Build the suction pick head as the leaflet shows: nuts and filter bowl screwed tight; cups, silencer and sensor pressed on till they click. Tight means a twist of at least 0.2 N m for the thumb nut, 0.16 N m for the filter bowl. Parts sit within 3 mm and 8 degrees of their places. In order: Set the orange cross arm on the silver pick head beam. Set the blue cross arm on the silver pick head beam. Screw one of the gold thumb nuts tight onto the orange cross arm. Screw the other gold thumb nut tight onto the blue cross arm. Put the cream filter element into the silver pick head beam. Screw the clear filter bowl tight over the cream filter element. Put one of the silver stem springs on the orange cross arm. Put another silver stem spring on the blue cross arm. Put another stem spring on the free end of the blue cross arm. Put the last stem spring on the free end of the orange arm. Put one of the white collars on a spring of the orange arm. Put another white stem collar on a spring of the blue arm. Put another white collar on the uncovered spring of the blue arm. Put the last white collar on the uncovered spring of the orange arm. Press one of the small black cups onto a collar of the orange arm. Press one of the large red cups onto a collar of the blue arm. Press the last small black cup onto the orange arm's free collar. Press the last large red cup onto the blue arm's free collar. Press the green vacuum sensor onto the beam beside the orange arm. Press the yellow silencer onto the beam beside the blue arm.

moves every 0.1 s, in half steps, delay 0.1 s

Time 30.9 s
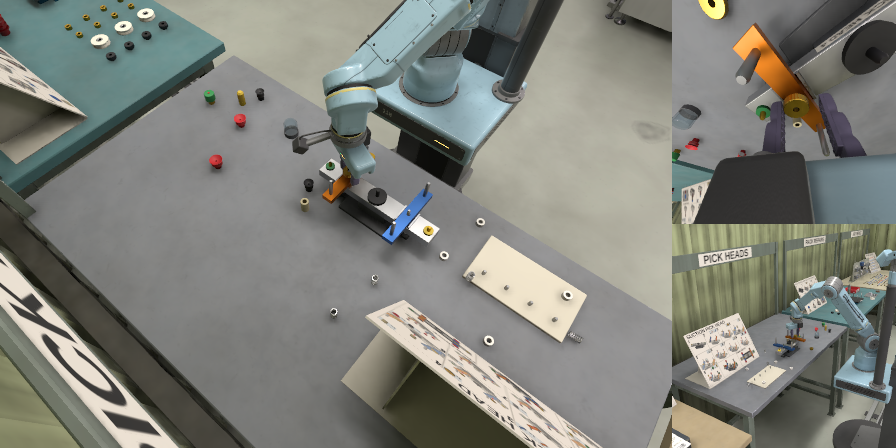C560 R507675383500600500544500410035e566582420

R492500503502470500500e501506494
R490502501502446500500e486498502
R490502497500422498500e470490514
R491500491500406498500
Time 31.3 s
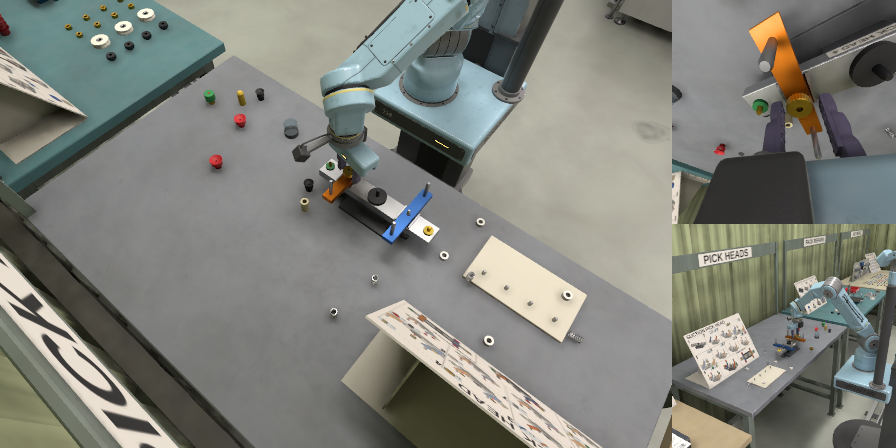C560 R505675383500600500575500434035e563581420

R492500487500400500500
R496500484500398500500
R498500486500396498500
R500500486502398498500
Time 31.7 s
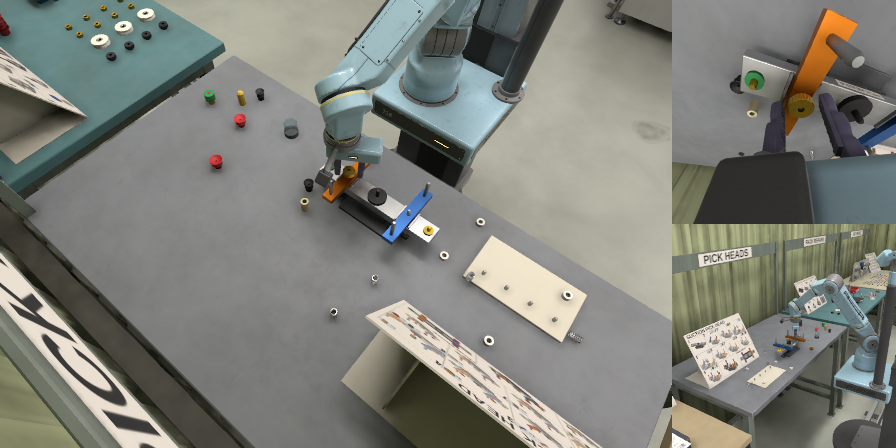C560 R504675380500600500600500504035e555579424

R502500486500394500500
R508500487500396500500
R511500489500396498500
R511500491502398498500
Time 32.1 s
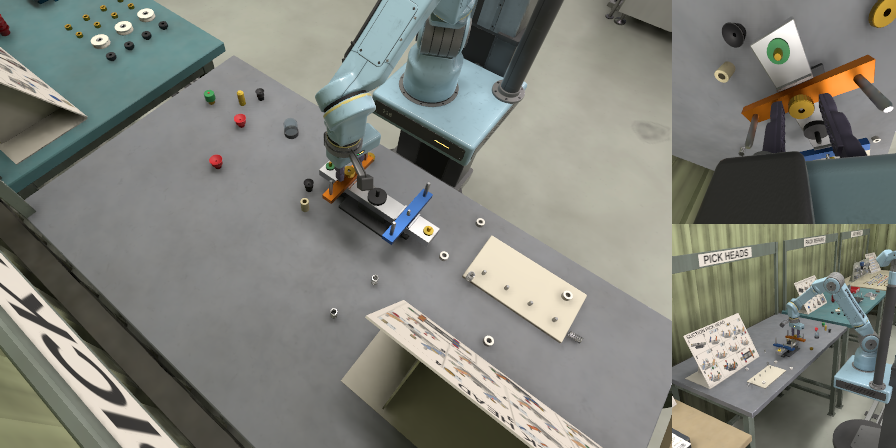C560 R506675377500600500566500575035e550578427

R513500492500396500500
R515500494500396500500
R514500498500398500500
R514500502502396498500
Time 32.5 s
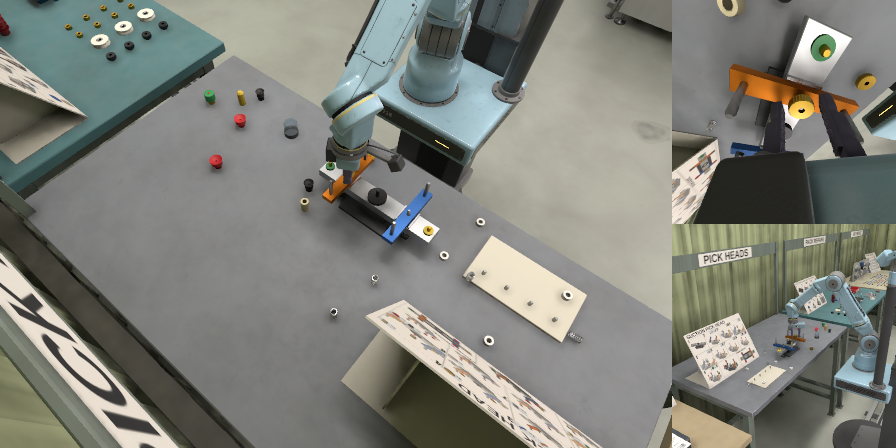C560 R509675376500600500493500600035e545577431

R515500506502398498500
R513500506500396500500
R511500509500394500500
R509500511500396498500
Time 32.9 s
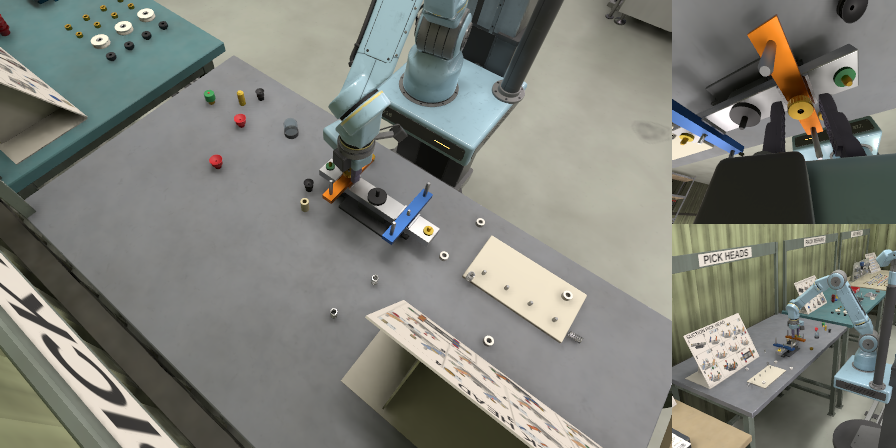C560 R511675377500600500425500566035e541576435

R508502513500396498500
R504500516500396500500
R502498516500396500500
R498500514500398498500
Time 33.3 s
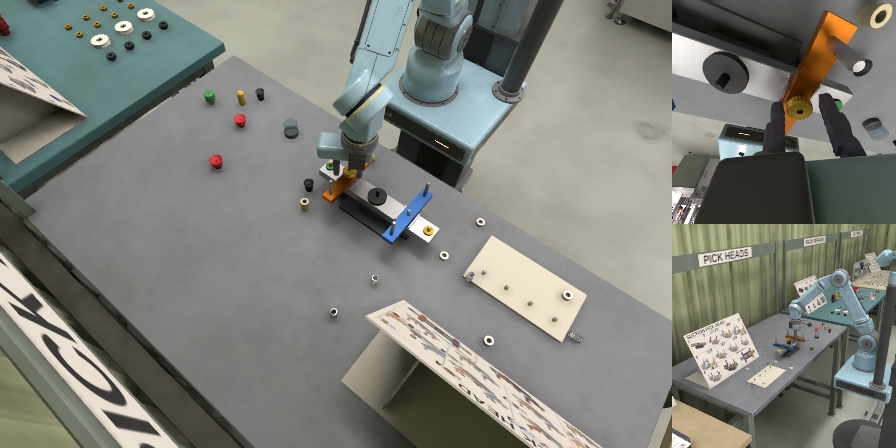C560 R512675381500600500400500492035e537575440

R496500515500398498500
R492500513500396500500
R489500511498396500500
R489502509500396498500
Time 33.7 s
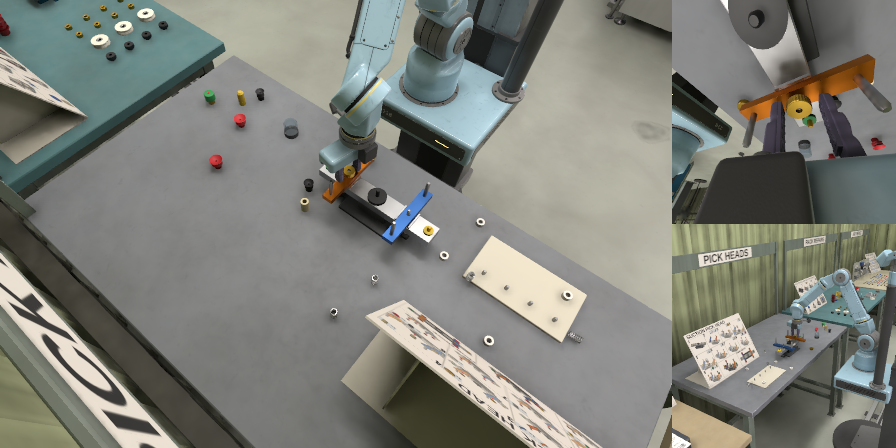C560 R511675383499600500435500424035e532575444

R487500508500394498500
R486500504500396498500
R486500502500398498500
R486502498500398500500
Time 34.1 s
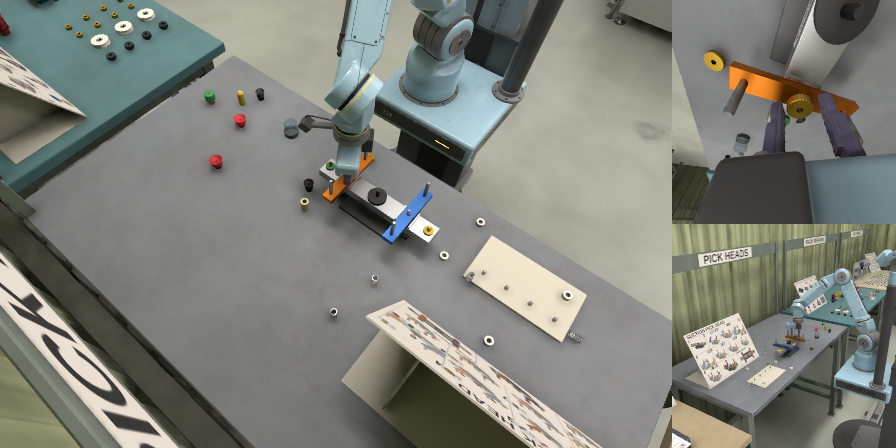C560 R508675384500600500509500400035e525576447

R485500496498406500500
R491500493498416498500e463514511
R497500490500434498500e471514506
R501500490500456500465
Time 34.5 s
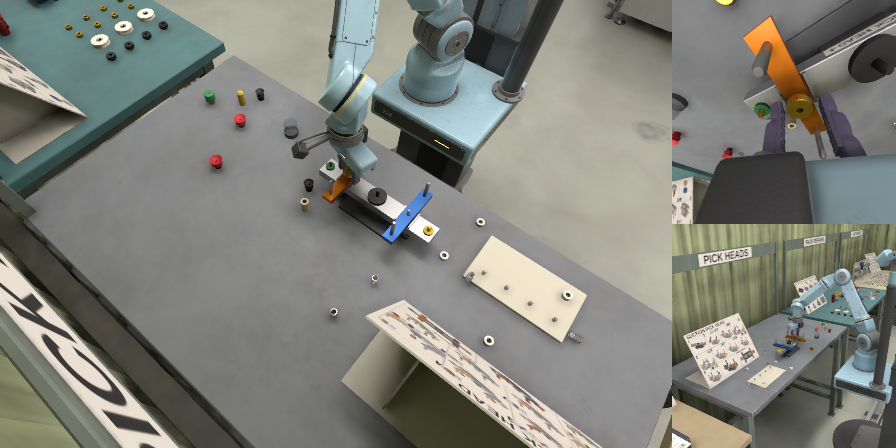C560 R506675383500600500565500424035e518579449

R501500494500480500500
hold
hold
hold
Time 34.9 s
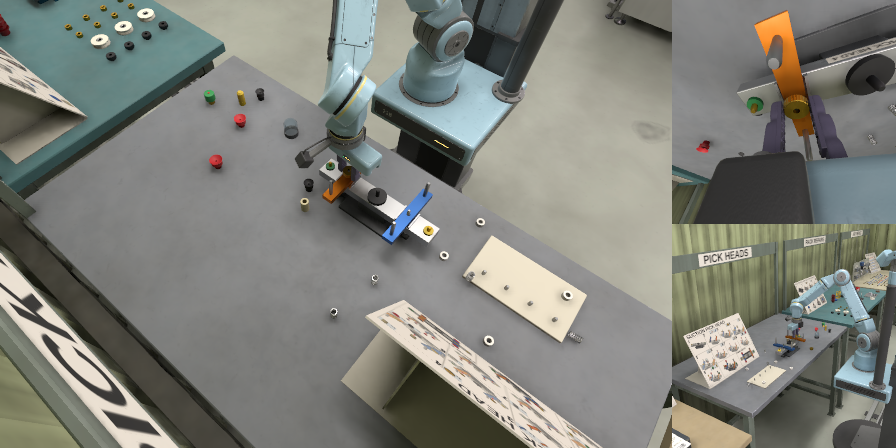C560 R506675383500600500572500431025e517580449

hold
R500500500500510500500
R502500500500528500500
R504500501500552500500
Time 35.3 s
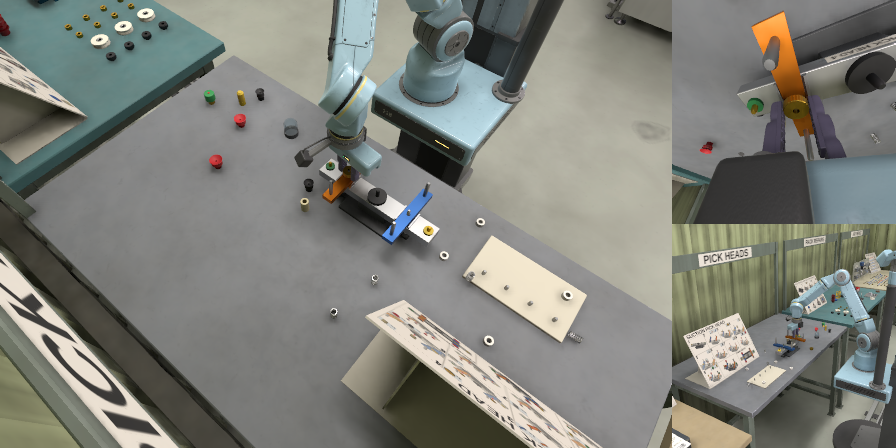C560 R506675383500600500565500424024e518579449

R506500501500576500500
R508500501500594500500
R510500499500600502500
R510500497502606502500
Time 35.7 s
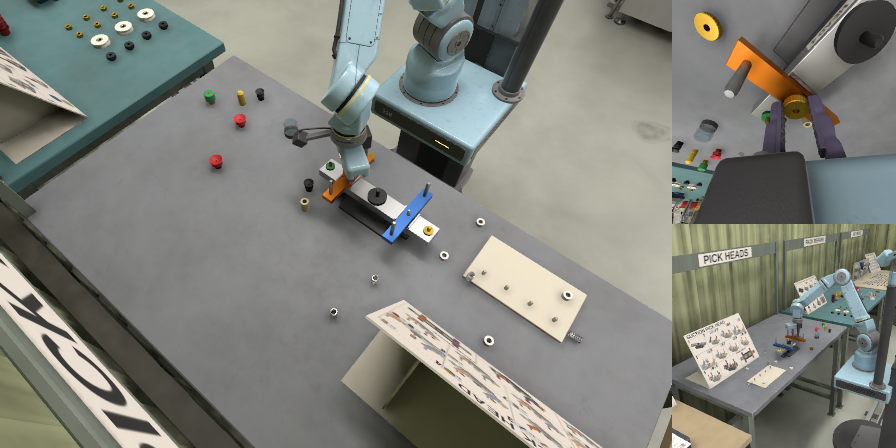C560 R508675384500600500506500400024e524577447

R509500495502608500500
R509500493500606502500
R507500491500606502500
R507500489500608500500
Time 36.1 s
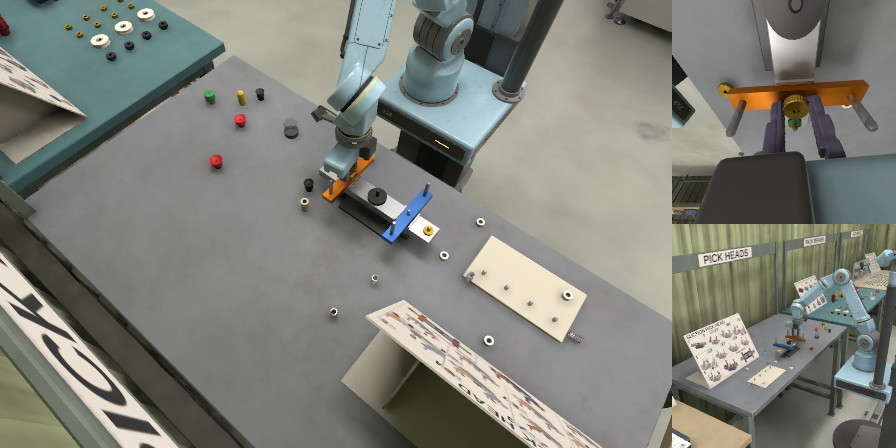C560 R510675383500600500433500426024e531575444

R504500487500608502500
R502500486500606502500
R498500486500604500500
R496500486500608502500
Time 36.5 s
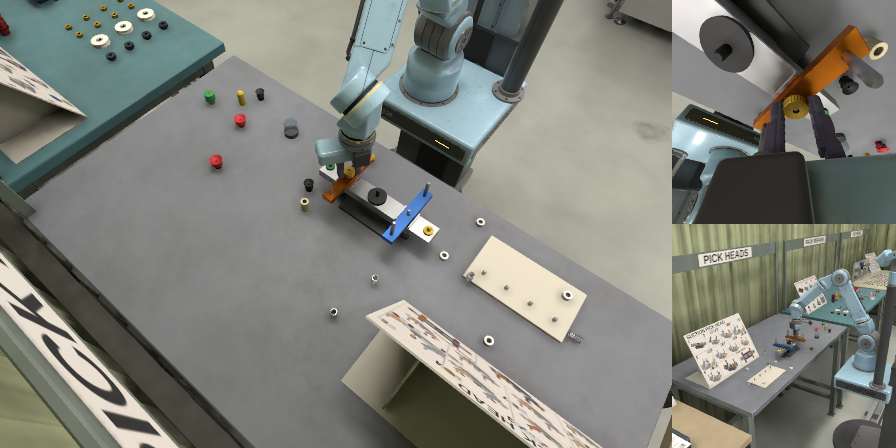C560 R512675381500600500400500496024e536575440

R494500487500606502500
R492500487500606502500
R491500489500604502500
R489500491500606502500
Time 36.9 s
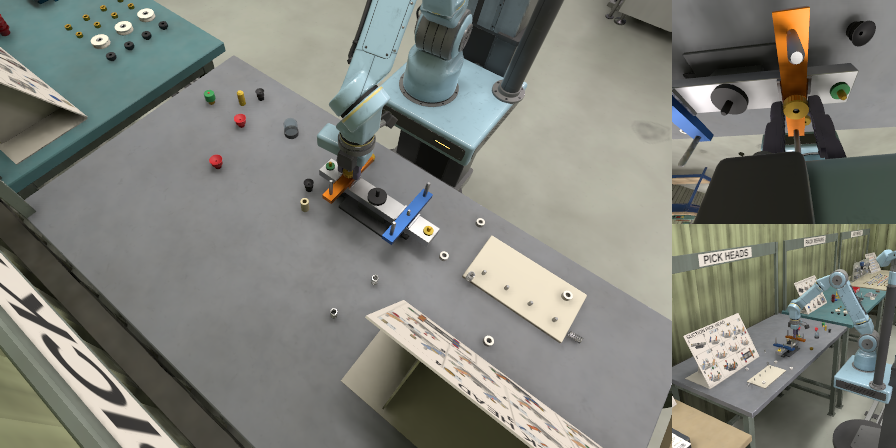C560 R511675378501600500427501568024e541576435

R487500494500608502500
R485500496500606502500
R486500498502606502500
R486500500502606502500
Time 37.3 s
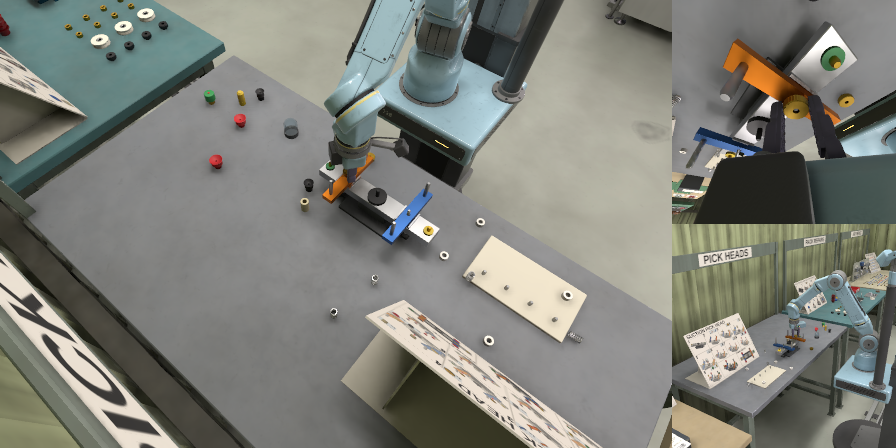C560 R509676377501600500499500600024e545577431

R486500502502604502500
R487500506500604502500
R489500508500608502500
R491498509502608502500
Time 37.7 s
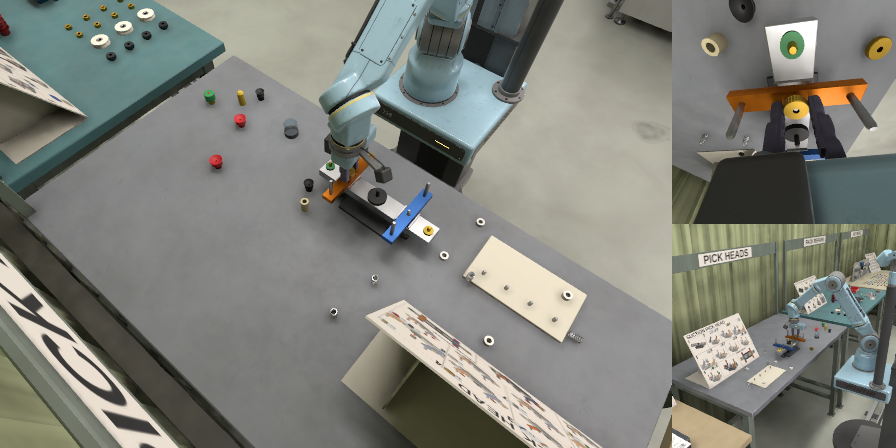C560 R507676378501600500570500571024e550578428

R493498509500606502500
R495498511500606502500
R497498510500604502500
R499498510500606502500e526504486
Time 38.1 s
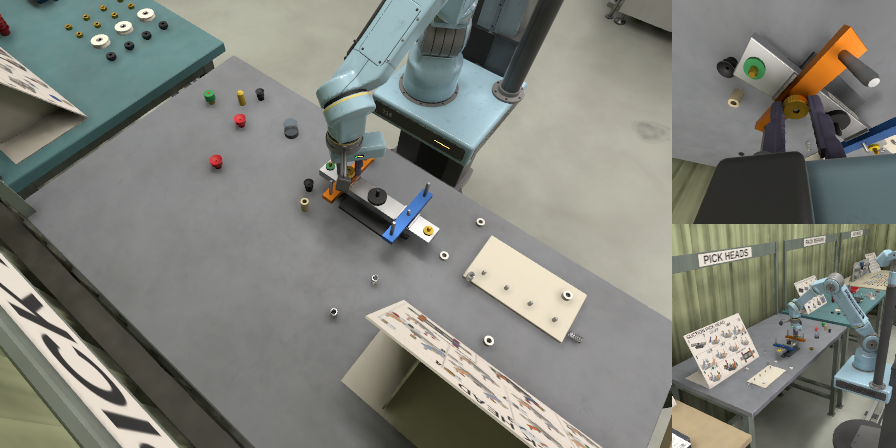C560 R506676380501600500600499499024e556579424

R501498510500604502500
R503498510500602502500
R505498507500600502500
R505498505501588504500
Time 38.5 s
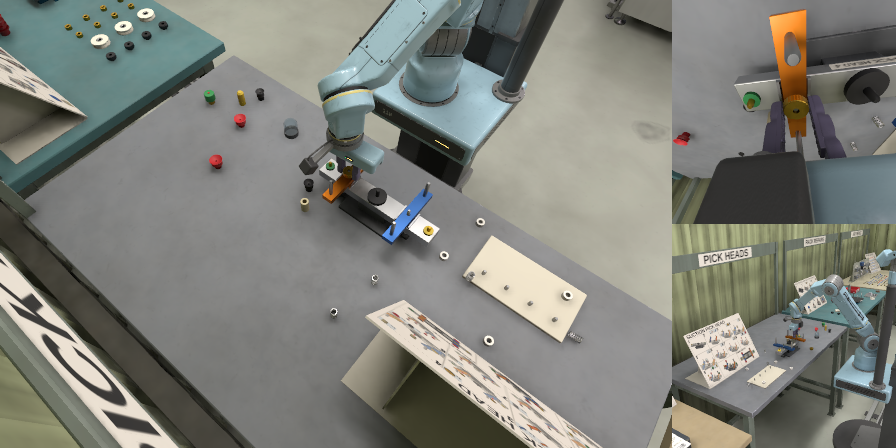C560 R506676382501600500570499429024e562581421

R504498503501566504500e546524470
R504498499500542502500e542526470
R502496500500520502500
R500498498
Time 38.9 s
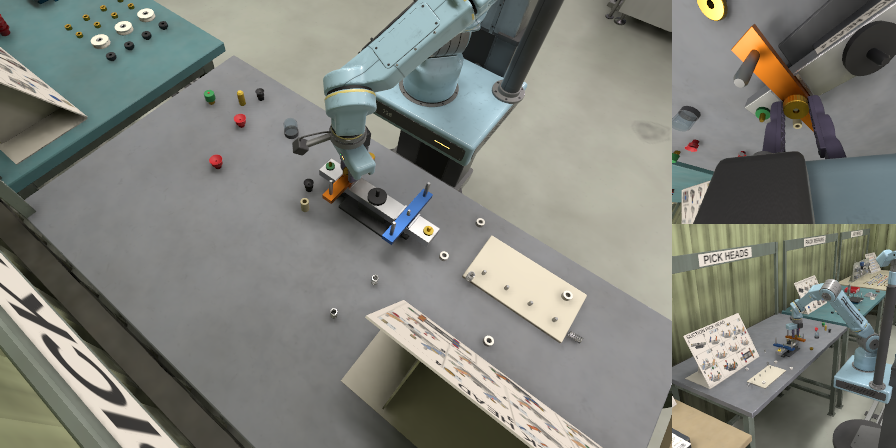C560 R507676383500600500542500409024e570585416

hold
hold
R500498498500498500511
hold
hold
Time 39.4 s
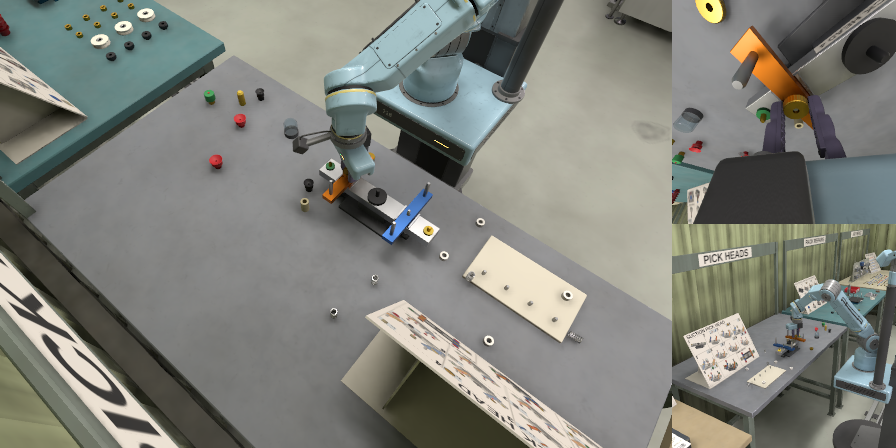C560 R507676383500600500541500409026e570585416

hold
R498500498500490500500
R494500503500470500500
R490500501502444500500
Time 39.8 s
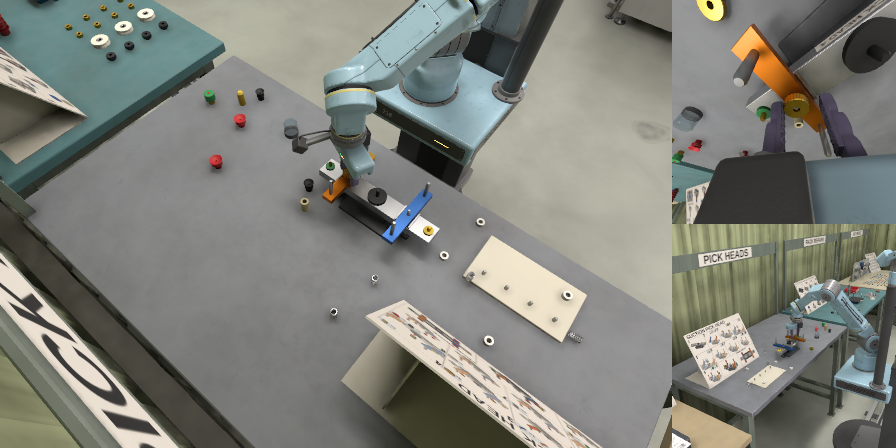C560 R507676383500600500546500411035e568584417

R490500497502420500500
R491500491500404498500
R492500487500394498500
R494500485500390498500
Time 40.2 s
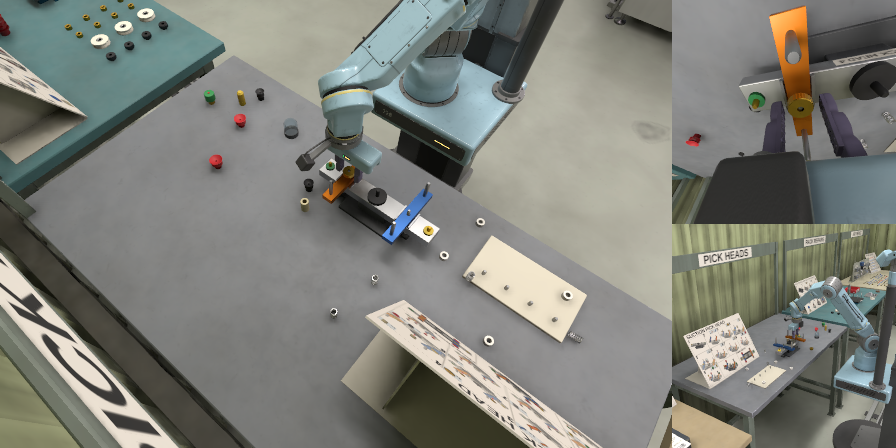C560 R505676382500600500590500456035e560581421

R498502484500390498500
R502500486500390500500
R506500485502392500500
R508500487502392500500
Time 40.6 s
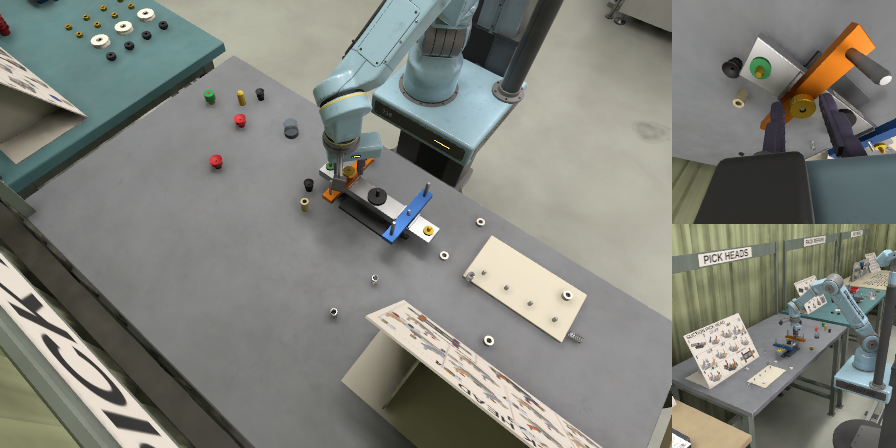C560 R504676379500600500593500537035e553579425

R509500489500392498500
R513500490500390498500
R515500492500392498500
R516500496500392500500
